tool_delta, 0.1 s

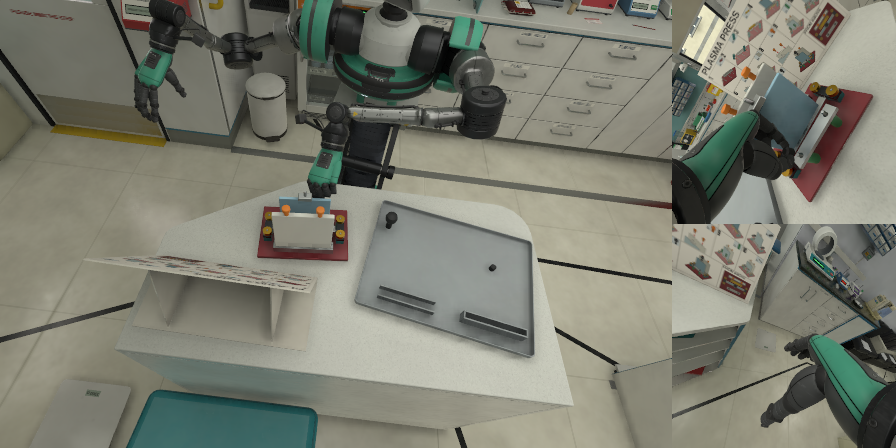R -406 647 794, 0 100 1, -45 1 -89, 96, tips 15 -12 123, 21 106 124, 4 106 125, -13 107 122, -28 104 102. L 21 751 590, 14 99 -10, 43 3 90, 3, tips 15 -35 124, 15 -61 125, 6 -45 63, -10 -43 56, -22 -42 51. Base. Camera 868, 7 83 55, 100 -8 0

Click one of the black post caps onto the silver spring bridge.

R500500500t500500500 L500500504501500500497t501491497i501508497m500501500r500500500l501501500 B500500500
